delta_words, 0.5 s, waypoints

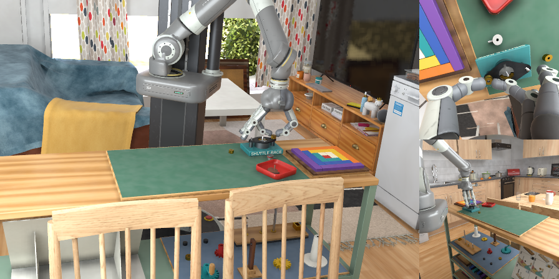R 260 586 1662, 0 100 0, -100 0 1, 10, tips 0 -19 158, 30 106 171, 0 15 160, -30 108 170. Base. Camera 1494, 2 35 94, 100 -6 0

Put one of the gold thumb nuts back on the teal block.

R left 1 cw 39 close 10t500503498i500500500m500497499r500506495 B500500500
